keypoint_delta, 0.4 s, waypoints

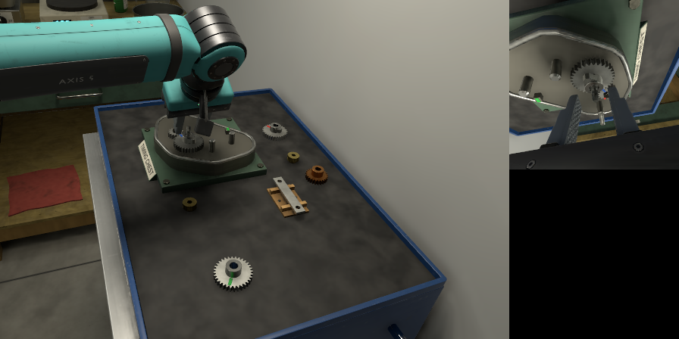R -88 415 684, -20 88 44, -91 0 -41, 35. Camera 1467, 5 60 80, 100 -8 0

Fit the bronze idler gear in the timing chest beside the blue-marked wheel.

R569475476579490498544490558
